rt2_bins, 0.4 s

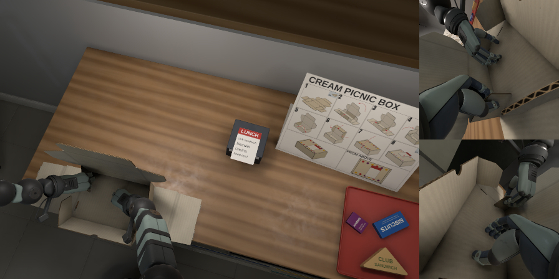R 514 -3 875, 0 1 -100, 28 96 1, 44, tips 14 9 104, 18 65 105, 3 67 105, -10 69 102. L 541 139 906, 31 16 -94, -46 89 0, 0, tips 12 -31 104, 18 -42 105, 3 -43 104, -10 -43 102. Base. Camera 406 -318 1952, 35 11 -93, 30 -95 0

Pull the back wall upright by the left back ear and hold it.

0 128 128 128 128 128 128 116 128 128 128 128 128 128 128 128 128 128 128 128 128 128 108 126 132 128 255 128 128 128 128 128 128 128 128 128 128 128 128 128 128 128
